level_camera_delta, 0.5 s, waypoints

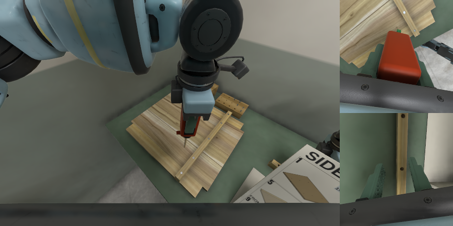R 484 422 98, 16 93 -32, -57 -18 -80, 40. L 47 256 189, 0 100 0, 1 0 -100, 42. Base. Head 0 50. Camera 516, 0 77 64, 100 0 0

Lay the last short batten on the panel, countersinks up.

R512514462500526490500 L500499499500499501490 B500500500 E501500
